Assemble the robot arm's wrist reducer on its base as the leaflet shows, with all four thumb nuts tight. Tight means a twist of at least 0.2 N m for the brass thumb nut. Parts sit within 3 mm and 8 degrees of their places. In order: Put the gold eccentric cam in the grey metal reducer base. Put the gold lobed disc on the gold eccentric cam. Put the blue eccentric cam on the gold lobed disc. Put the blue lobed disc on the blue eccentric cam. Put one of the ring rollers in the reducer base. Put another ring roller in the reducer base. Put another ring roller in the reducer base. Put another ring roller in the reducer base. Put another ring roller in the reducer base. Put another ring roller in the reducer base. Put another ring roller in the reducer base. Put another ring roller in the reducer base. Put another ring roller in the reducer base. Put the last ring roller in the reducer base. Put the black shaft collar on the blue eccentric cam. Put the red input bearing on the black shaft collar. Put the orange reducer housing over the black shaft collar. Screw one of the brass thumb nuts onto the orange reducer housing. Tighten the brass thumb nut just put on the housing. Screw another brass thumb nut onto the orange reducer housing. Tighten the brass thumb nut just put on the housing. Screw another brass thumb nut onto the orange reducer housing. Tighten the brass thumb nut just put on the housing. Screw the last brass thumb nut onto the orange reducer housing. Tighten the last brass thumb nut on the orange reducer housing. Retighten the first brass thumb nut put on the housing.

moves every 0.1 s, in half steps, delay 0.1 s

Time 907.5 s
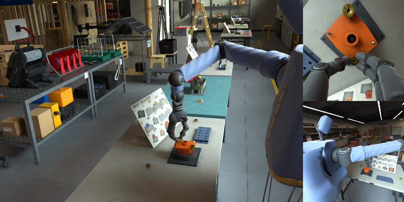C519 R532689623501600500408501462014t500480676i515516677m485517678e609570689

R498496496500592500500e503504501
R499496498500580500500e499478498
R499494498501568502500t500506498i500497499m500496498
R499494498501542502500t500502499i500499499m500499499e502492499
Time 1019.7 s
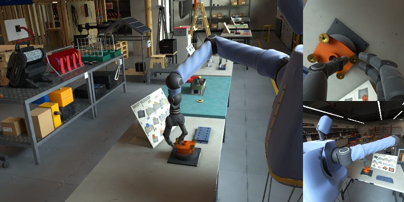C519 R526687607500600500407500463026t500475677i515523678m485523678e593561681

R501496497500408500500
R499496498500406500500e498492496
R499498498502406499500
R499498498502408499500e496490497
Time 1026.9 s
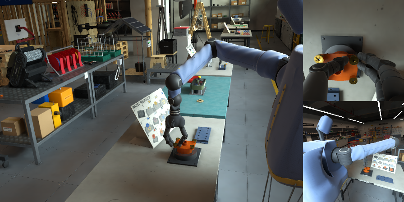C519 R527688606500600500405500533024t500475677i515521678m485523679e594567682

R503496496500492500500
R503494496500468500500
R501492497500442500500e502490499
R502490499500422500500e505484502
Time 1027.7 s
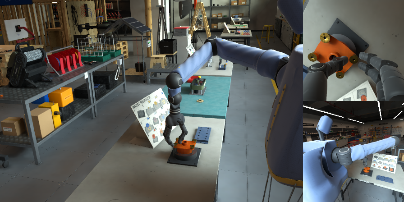C519 R527687606500600500405500468027t500474677i515524678m485524679e594563681

R499496498502408499500
R499498498500406500500e499494498
R499498498500404500500
R499496498500408500500e498488496
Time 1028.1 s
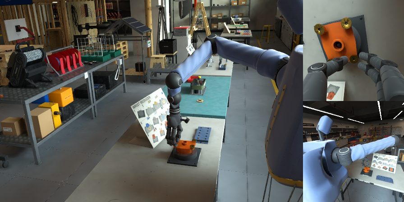C519 R526686607500600500455500411027t500474677i515524678m485524679e593560681

R499498498500406500500
R498496496500406500500
R501496497500406500500e498488496
R501498497501406502500
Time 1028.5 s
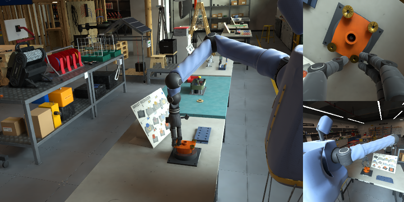C519 R526686607500600500523499403027t500474677i515524678m485524679e593558680

R500498496501408502500
R500496496500406500500e498490496
R500496496500406500500
R500496496500406500500e498486496
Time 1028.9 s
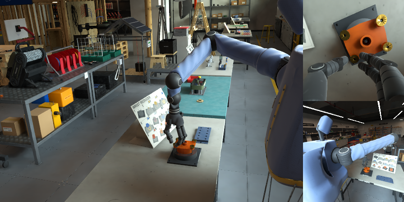C519 R526687606500600500575500434027t500474677i515524678m485524679e592555679

R502498495500406500500
R500496496500406500500
R503498496500406500500e497488495
R503496496501406502500
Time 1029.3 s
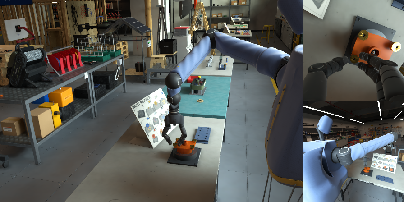C519 R525686606500600499600500506027t500474677i515524678m485524679e591552678

R503496496501406502500
R502496495500408500500e498488496
R503498496502406499500
R503498496502406499500e495486494
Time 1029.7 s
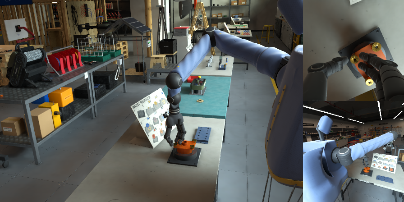C519 R526686606500600499572500569027t500474677i515524678m485524679e590549676

R503500496500406500500
R503502496500404500500e498490496
R505504497500408500500t500501500
R503504496500422500500e505526511
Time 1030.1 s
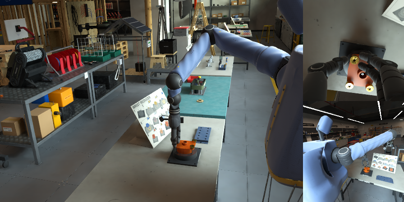C519 R526687606500600500510500600027t500474677i515524678m485524679e588545674

R504506498500440500500t500506500i500494500m500494499
R502504499500464500500t500511500i500489500
R501498497500486500500t500505500m500494500
Rt500499500i500494500m500495500
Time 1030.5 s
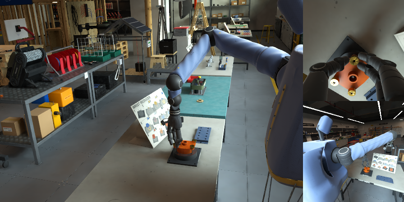C519 R526688606500600500467500594022t500477677i515522678m485522678e589548676

Rt500504498i500499499m500497499
Rt500509497i500497498m500495498
Rt500513496i500495497m500493497
R501496497500508500500i500494497
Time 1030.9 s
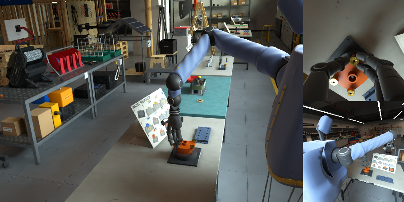C519 R526688606500600500464500593016t500479677i515517678m485519678e589548676

R501498497500532500500e507522510
R501498497500558500500e514548520
R499496498500578500500m500492497
R499498498500590500500t500510496
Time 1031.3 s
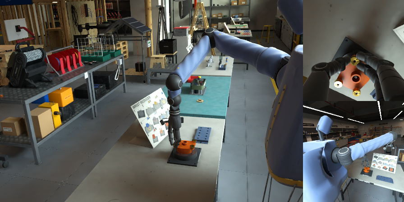C519 R526689605500600500479500598014t500481677i515516678m485519678e590552677

R499498498501594502500
R499496498501594502500
R501496497500594500500e505514506
R501496497500594500500
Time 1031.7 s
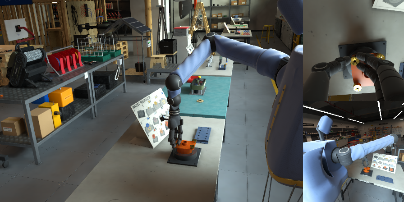C519 R526689606500600500551500586014t500481677i515516678m485519678e591558679

R501496497500592500500
R501496497500594500500e504502503
R501496497500594500500e499496498
R501496497500596500500
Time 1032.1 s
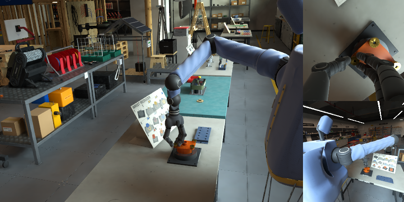C519 R525689606500600500591500541014t500481677i515517678m485519678e592559680

R501496497500594500500e508512507
R503496496500594500500
R503496496500594500500
R502496495500592500500e504512504
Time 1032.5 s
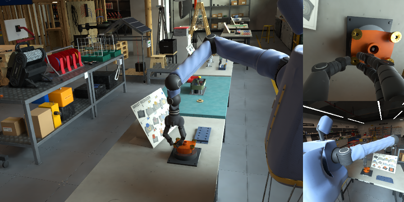C519 R526689607500600500596500472014t500481677i515517678m485519678e592561680

R502496495500592500500
R502496495500594500500
R500496496500594500500e508514507
R500496496500594500500
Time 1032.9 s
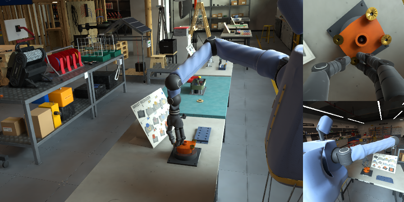C519 R526689607500600500548500412014t500481677i515517677m485519678e593564681

R499496494501594502500
R499496494501594502500e504512504
R500496496500594500500
R499496494498594501500
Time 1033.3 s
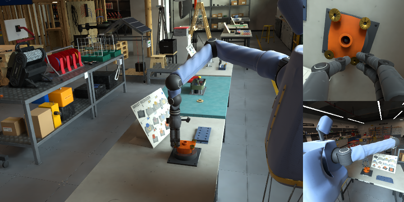C519 R527689607500600500481500402014t500481677i515516677m485518678e594566682

R499496494499594503500e510512506
R500496496501594502500
R497496495500594500500
R497496495500594500500e504514504
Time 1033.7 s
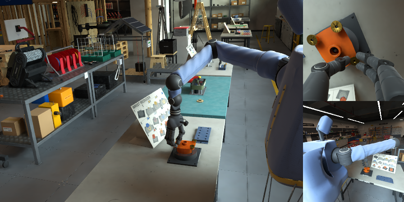C519 R527689606500600500422500438014t500480677i515516677m485518678e594569682

R498496496500592500500i500496499
R498496496501590502500e504500503
R498496496501582502500e495464494
R498496496501562502500t500507497i500497499m500495498e495458494
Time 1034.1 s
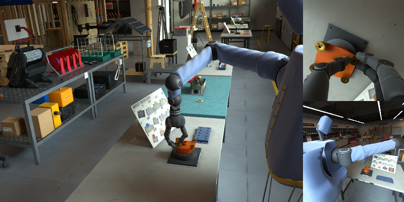C519 R527689606501600500400501494014t500480677i515516677m485518678e594570682

R498494496500536500500t500502500i500499500m500499500
R499494498498514501500t500499500i500501500m500501500
Rt500498500i500503500m500502500
Rt500497500i500504500m500504500
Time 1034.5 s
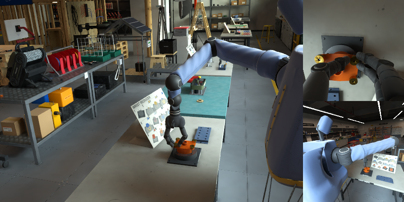C519 R527689606500600500405501532016t500479677i515516678m485519678e593565681

Rt500497500i500504500m500504500
Rt500497499i500503500
Ri500503500
R501496497502490499500t500500499
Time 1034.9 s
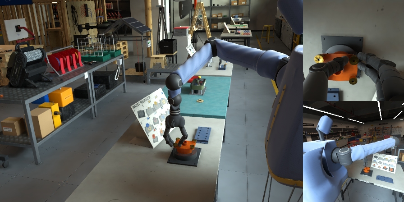C519 R527688606500600499405500532024t500475677i515521678m485523678e594565681

R502494499502466499500i500502500
R502490499500440500500e505490502
R502490499500420500500e505484502
R501490497500410500500i500501500e502484499
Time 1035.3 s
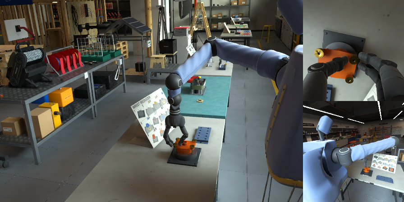C519 R527688606500600500400500508026t500475676i515523678m485523678e593564681

R501492497500406500500e502488499
R500494500500406500500e502492499
R500496500500406500500
R500498500500408500500e503492501
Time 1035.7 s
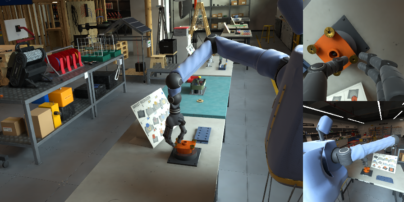C519 R526686606500600500418500443026t500475676i515524678m485523678e593560681

R499498498500406500500
R499496498500408500500e498488496
R501496497501406502500
R501496497501406502500
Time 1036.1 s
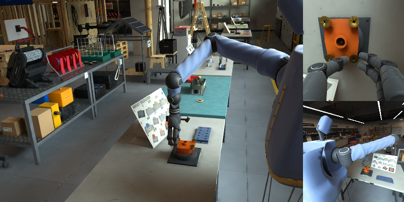C519 R526687607500600499473499404026t500475676i515524678m485523678e593558680

R501496497500406500500e498490496
R498496496502408499500
R498496496502406499500e492486493
R500498496500406500500
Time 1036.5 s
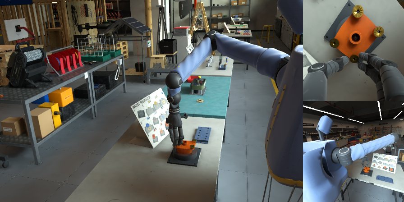C519 R526686607500600500542500409026t500475676i515524678m485523678e592555679

R500498496500406500500e499488498
R501498497500406500500
R500496496500406500500e498486496
R500496496500406500500
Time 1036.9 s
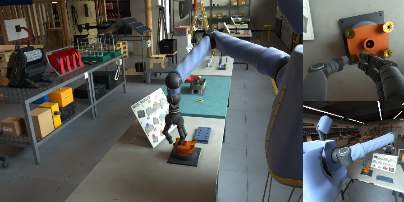C519 R525687606501600500591499458026t500475676i515524678m485523678e590552677

R502498495501406502500e498488496
R502498495501408502500
R503496496500408500500e501486497
R503496496500408500500
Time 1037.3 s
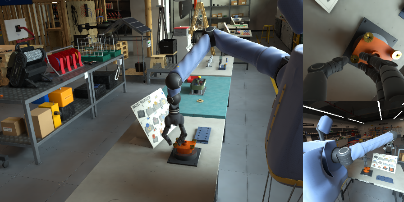C519 R525687606500600500597500526026t500475676i515524678m485523678e589548676

R502496495500406500500
R503498496500406500500e496486493
R503498496500406500500
R503498496500408500500
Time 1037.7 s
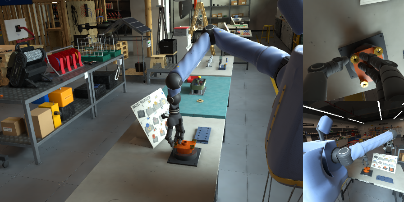C519 R526687606500600500557500582026t500475676i515524678m485523678e588545674

R505504497500406500500e495492494
R504506498500410500500e497502499
R503504496500420500500e509540518
R504504498500442500500t500506500i500494500m500493500e515564526
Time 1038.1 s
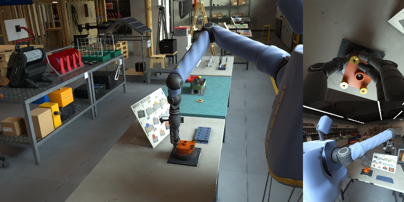C519 R526687605500600500500500600026t500475676i515524678m485523678e587543673

R503502501500468500500t500502500i500499500m500499500
R501500497500488500500t500503499i500497499m500497499
Rt500506498i500495499m500495498
Rt500509497i500493498m500493498
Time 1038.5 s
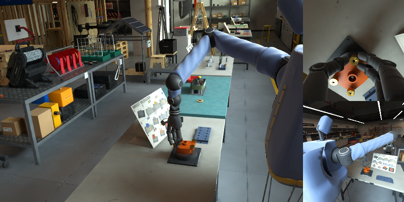C519 R526689606500600499464501593021t500477676i515521678m485520678e589550676

Rt500506498i500495499m500494498
R502496499t500505499i500498500
hold
hold
